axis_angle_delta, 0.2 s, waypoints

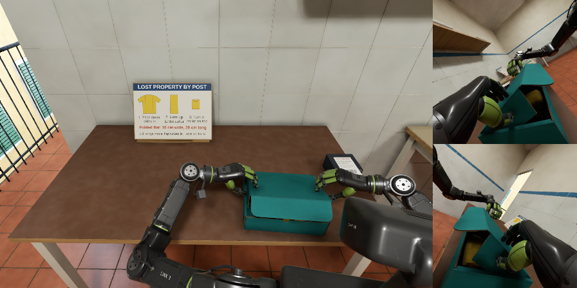R 477 -45 937, 3 63 -77, 17 76 63, 35, tips 15 22 125, 21 72 126, 4 71 126, -13 72 122, -28 74 109. L 455 213 937, 14 -63 -77, -28 72 -64, 34, tips 15 -22 124, 21 -71 126, 4 -72 126, -12 -72 122, -28 -73 109. Base. Camera -143 220 1572, 79 14 -60, 17 -98 -1

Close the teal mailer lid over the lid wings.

right position: 1.4 2.4 0.0; rotation: 0.00 -0.17 0.98 2.5; gripper: 3.4; thumb: 0.0 0.0 0.0; index: 0.0 0.0 0.0; middle: 0.0 0.0 0.0; ring: 0.0 0.0 0.0; little: 0.0 0.0 0.0
left position: 0.3 2.4 0.0; rotation: -0.01 0.02 1.00 2.5; gripper: 3.3; thumb: 0.0 0.0 0.0; index: 0.0 0.0 0.0; middle: 0.0 0.0 0.0; ring: 0.0 0.0 0.0; little: 0.0 0.0 0.0
base: -1.0 -0.3 -2.1
